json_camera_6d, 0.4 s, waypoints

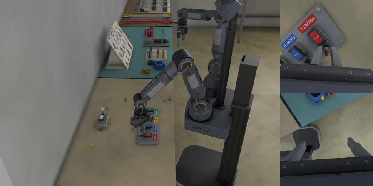R 318 -394 2200, 3 82 57, 43 -52 74, 110. L 7 226 1663, 3 82 57, -76 39 -52, 22. Base. Camera 1177, -3 -82 -57
{"right": {"position": [0.318, -0.394, 2.200], "rotation": [-0.903, -0.218, 0.370, 0.428, -0.523, 0.737], "gripper": 0.110}, "left": {"position": [0.007, 0.226, 1.663], "rotation": [0.649, 0.415, -0.637, -0.760, 0.386, -0.523], "gripper": 0.022}, "base": [0.000, 0.000, 0.000]}

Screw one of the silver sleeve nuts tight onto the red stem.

{"right": {"position": [0.318, -0.394, 2.200], "rotation": [-0.903, -0.220, 0.369, 0.428, -0.524, 0.737], "gripper": 0.110}, "left": {"position": [0.006, 0.225, 1.664], "rotation": [0.719, 0.377, -0.584, -0.695, 0.423, -0.581], "gripper": 0.009}, "base": [0.000, 0.000, 0.000]}
